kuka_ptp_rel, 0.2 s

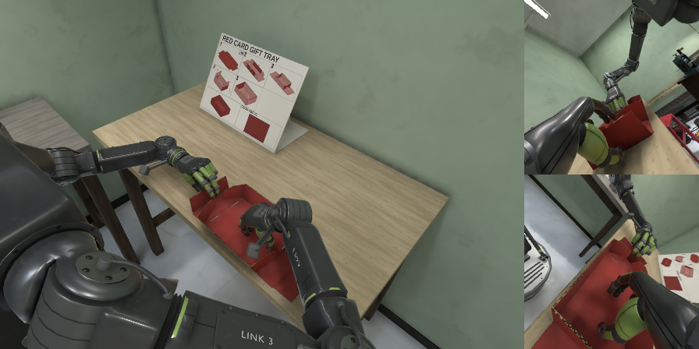R joints 50 55 -69 108 -95 51 133, 416 -152 837, 14 0 -99, 7 100 1, 54, tips 15 12 124, 24 81 125, 6 82 125, -10 40 66, -22 39 60. L joints 30 29 -40 73 131 -70 -98, 434 44 857, -4 -77 -63, 6 63 -78, 50, tips 15 -15 124, 23 -80 125, 6 -80 125, -10 -40 66, -22 -39 59. Torso joints 430. Base. Camera 36 -467 1538, 56 45 -69, 62 -78 0

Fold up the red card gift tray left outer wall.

R: GRIP(62.7)
L: PTP_REL {A1 0.07, A2 -0.10, A3 -0.05, A4 0.08, A5 -0.09, A6 0.15, A7 0.15}
L: GRIP(52.0)
